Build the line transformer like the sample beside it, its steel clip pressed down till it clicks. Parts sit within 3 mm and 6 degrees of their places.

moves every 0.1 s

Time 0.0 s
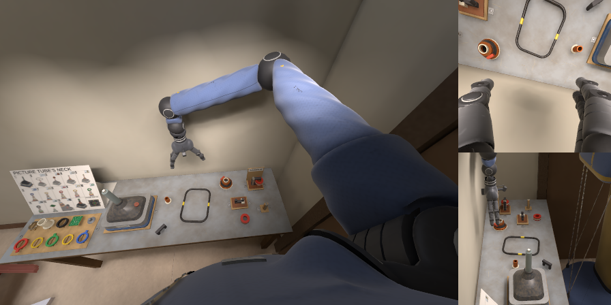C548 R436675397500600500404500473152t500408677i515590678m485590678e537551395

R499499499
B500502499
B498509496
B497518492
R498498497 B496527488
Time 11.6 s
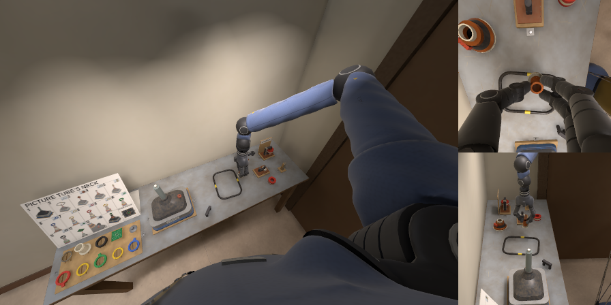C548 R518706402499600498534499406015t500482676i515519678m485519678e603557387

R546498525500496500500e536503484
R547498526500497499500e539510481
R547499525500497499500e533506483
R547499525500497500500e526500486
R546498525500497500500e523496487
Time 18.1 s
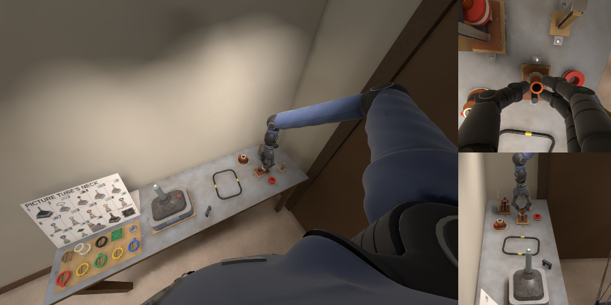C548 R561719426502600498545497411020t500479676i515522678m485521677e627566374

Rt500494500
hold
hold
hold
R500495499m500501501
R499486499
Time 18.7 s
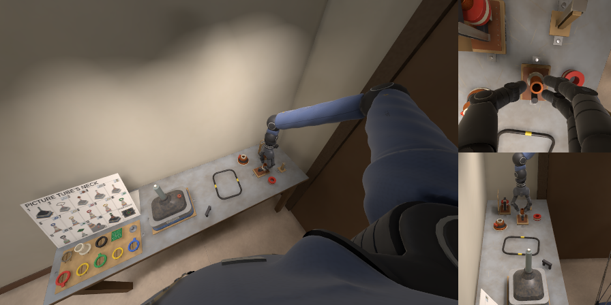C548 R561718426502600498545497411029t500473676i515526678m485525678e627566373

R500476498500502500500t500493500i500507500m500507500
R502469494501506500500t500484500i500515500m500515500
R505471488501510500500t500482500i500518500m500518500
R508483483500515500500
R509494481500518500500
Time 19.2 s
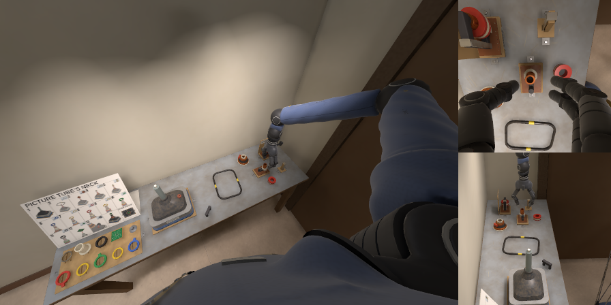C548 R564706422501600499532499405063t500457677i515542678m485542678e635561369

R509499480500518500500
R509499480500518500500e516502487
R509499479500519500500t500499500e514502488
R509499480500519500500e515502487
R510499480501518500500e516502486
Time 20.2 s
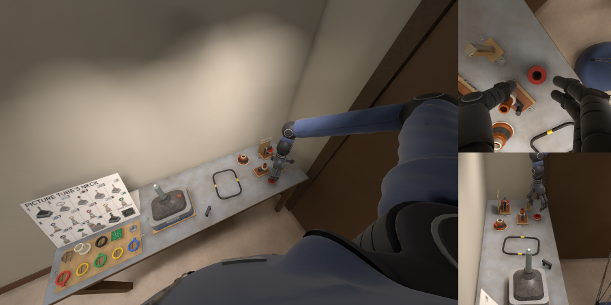C548 R573716403500600500468500405068t500454676i515544678m485544678e649567357

R500528497
R500517498e494507504
R500506498501500500500
hold
hold
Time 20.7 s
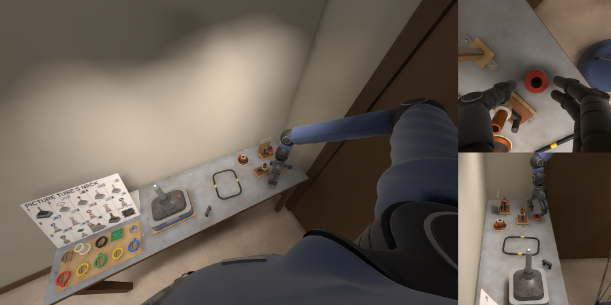C548 R574725402500600500466500406068t500454676i515544678m485544678e646571358

R499499499
hold
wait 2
R499498499
hold
hold
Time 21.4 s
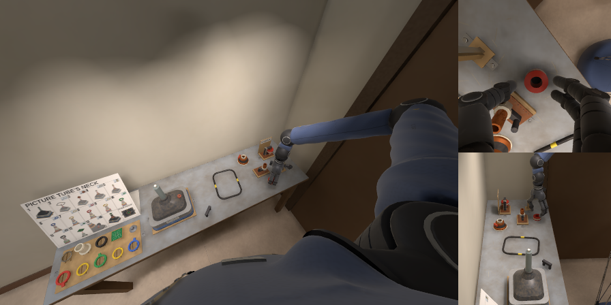C548 R573725402500600500466500406068t500454676i515544678m485544678e646571358

R499506499
R499514499
R499517499
R499513499
R499507498
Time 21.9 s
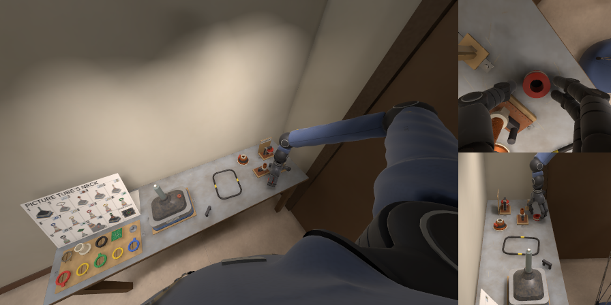C548 R573732402500600500466500406068t500454676i515544678m485544678e644575359

R500501499
hold
hold
hold
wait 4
Rt500505500i500495500m500495500
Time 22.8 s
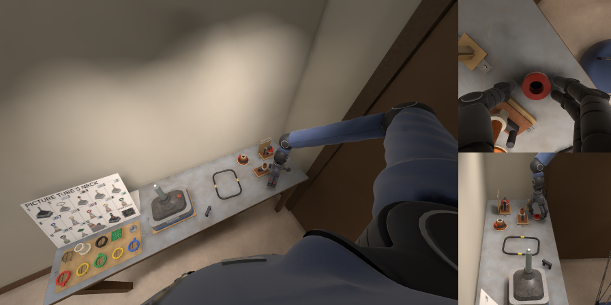C548 R573732402500600500466500406068t500454676i515544678m485544678e644575359

R500498499
Rt500505500i500495500m500495500
Rt500505500i500495500m500495500
R499498499t500505500i500495500m500495500
Rt500505500i500495500m500495500
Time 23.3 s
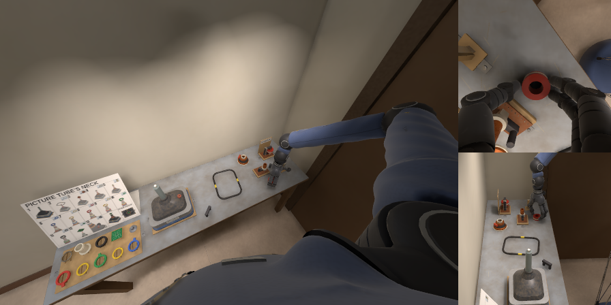C548 R573732402500600500466500406053t500462677i515537678m485537678e644575359

Rt500505500i500495500m500495500
Rt500505500i500495500m500494500
Rt500501500i500499500m500499500
Rt500504499i500497499m500496499
Rt500509497i500494498m500493498
Rt500513497i500491498m500490498
R499492499m500491498
R499482499t500512497i500491498m500490498
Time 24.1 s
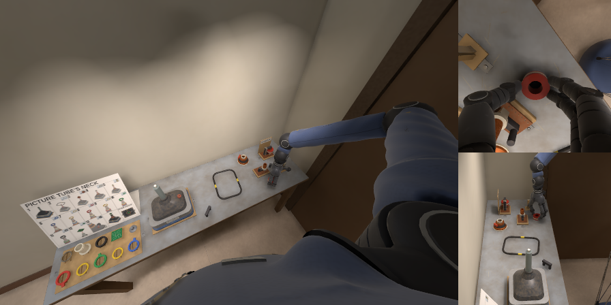C548 R573731402500600500466500406046t500465676i515534678m485534678e644575359

R499467500500499500500
R498453502500496500500e510478495
R495448508500492500500e506474499
R492454514499486500500e499480504
R490467518499482499500e491487510
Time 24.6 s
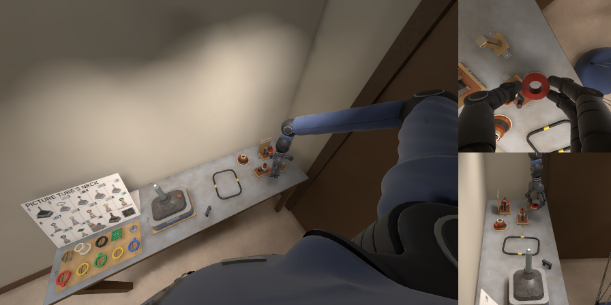C548 R571709407500600500481500402046t500465676i515534678m485534678e648564358

R489482521499480499500
R489493521499480500500
R488497521500480500500
R489498519500481500500
R489498519500480499500
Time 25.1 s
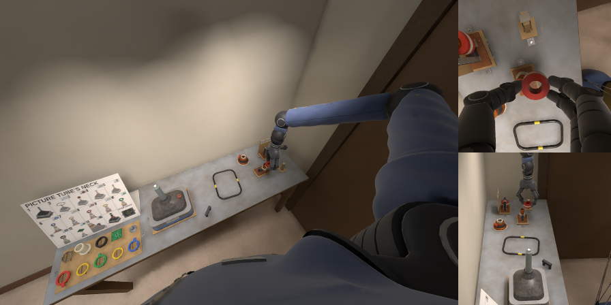C548 R566706417500600499514499401046t500465676i515534678m485534678e640562364

R490498519500481499500
R490498518500482500500e482497514
R492501514500485500500
R494506508500491500500
R498508503501496500500
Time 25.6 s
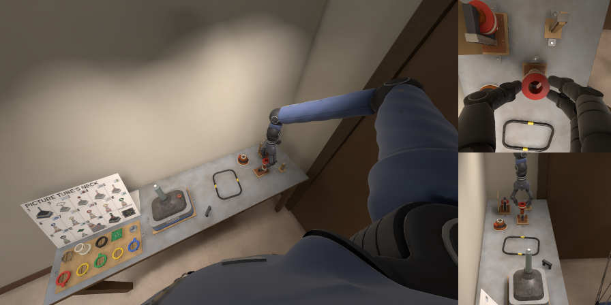C548 R562709425501600498542498409046t500465676i515534678m485534678e632561371

hold
hold
R499498499500500500500
hold
hold
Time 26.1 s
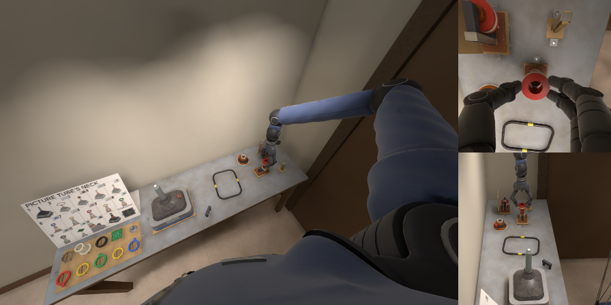C548 R562709426501600499543499410046t500465676i515534678m485534678e632562371

R499499498
R499500497
R499501497501500500500
R499503498
R499504498
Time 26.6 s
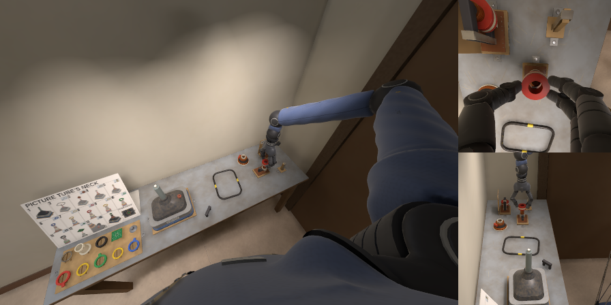C548 R562711425501600500543500410046t500465676i515534678m485534678e632563371

R499504498
R500503499
R500503499
R499504499
R499504499
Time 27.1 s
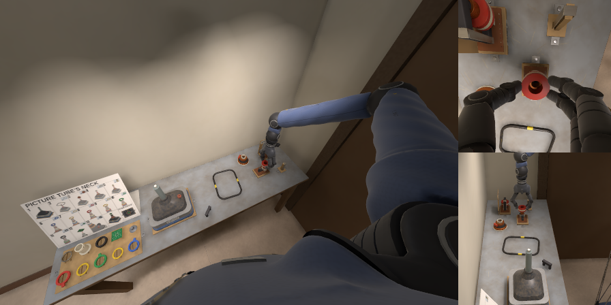C548 R561714425500600500543499410046t500465676i515534678m485534678e631564371

R500503499
R500503498
R499503498
R499504499
R499504499
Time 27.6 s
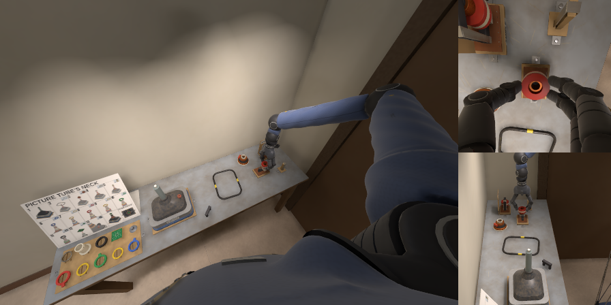C548 R562717425501600500543499410046t500465676i515534678m485534678e630566372

R500504498
R500503499
R499503499
R499503499
R499504499
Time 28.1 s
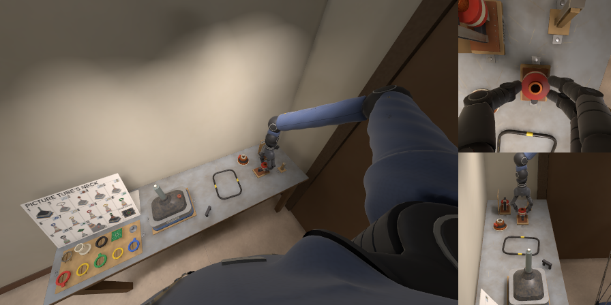C548 R562720425500600500543499410046t500465676i515534678m485534678e629568372

R500504499
R499503499
R499502498
hold
hold
hold
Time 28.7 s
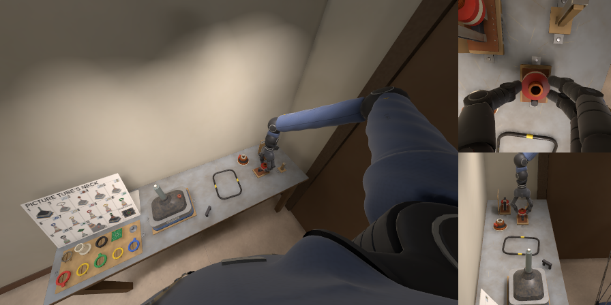C548 R562722426500600500543500410046t500465676i515534678m485534678e629569372

R500500499t500506499i500495499m500495499
Rt500499500i500499500m500499500
Rt500498500i500502500m500502500
Rt500497500i500503500m500503500
Rt500497500i500504500m500504500
Rt500495500i500505500m500505500
hold
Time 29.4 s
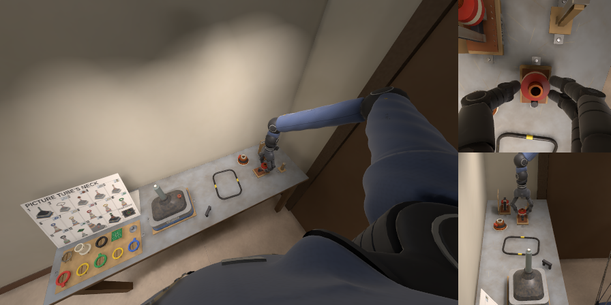C548 R562722425500600500543500410054t500461676i515538678m485538678e629569372

hold
hold
hold
R499493499
R499483499e502491500
R496470496500499500500e505484499
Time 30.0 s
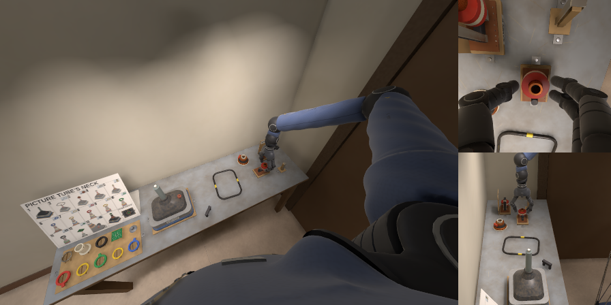C548 R562719425500600500543500410059t500458676i515540678m485540678e629567372

R491459492500498500500e508481497
R480464483500495500500t500508500i500492500m500491500e504485499
R467480473499492500500t500512500i500488500m500488500e492495506
R457494466499490500500t500512500i500488500m500488500e485502510
R454499464499490500500t500502500i500498500m500498500e480503513
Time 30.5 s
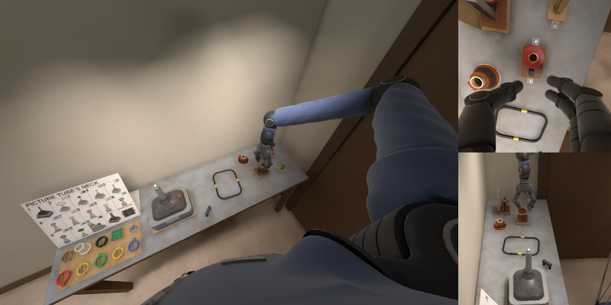C548 R549706415500600500552500415040t500468676i515531678m485531678e629561373

R456500464500490500500t500507498i500494498m500494498
R456499464500490500500t500501500i500499500m500498500
R456498463500490500500t500509498i500493499m500493498
R456498463500490500500t500512497i500491498m500490498e471506515
R456498463499490500500t500501500i500499500m500499500e470506515
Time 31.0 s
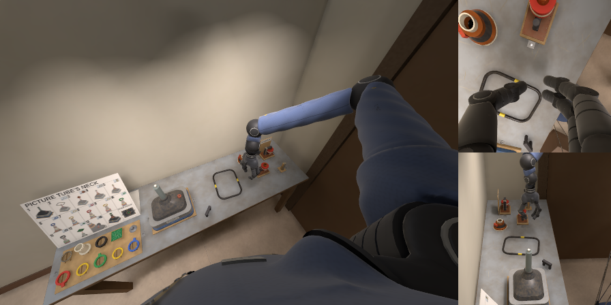C548 R526706396500600500567500426025t500477675i515524677m485524677e616563381

R456499464499490500500t500495502i500502501m500503501e468507515
R456499463499490501500i500505502m500505502e465508514
R456499463500490501500m500503501e462507514
R457498464500490500500e462509513
R456499463500489500500e457509513
